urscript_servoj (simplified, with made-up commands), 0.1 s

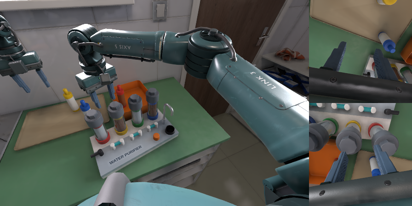R joints 97 -1 -92 64 -83 91 29, 501 65 1041, 0 1 -100, -59 81 1, 52. L joints 103 28 -107 41 -74 91 29, 624 316 1062, 0 -1 -100, 30 -95 1, 54. Torso joints 427. Base. Camera 110 -21 1360, 71 -18 -68, -25 -97 0
right: servoj([1.6955, -0.0247, -1.6052, 1.1152, -1.4411, 1.5825, 0.5122])
right: rq_move(136)
left: servoj([1.7926, 0.4938, -1.8694, 0.7236, -1.2918, 1.5900, 0.5127])
left: rq_move(129)
set_torso([0.427])
set_base([0.000, 0.000, 0.0000])

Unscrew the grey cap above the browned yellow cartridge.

right: servoj([1.6968, 0.0373, -1.6185, 1.1561, -1.4391, 1.5729, 0.7556])
set_base([0.000, 0.000, 0.0002])
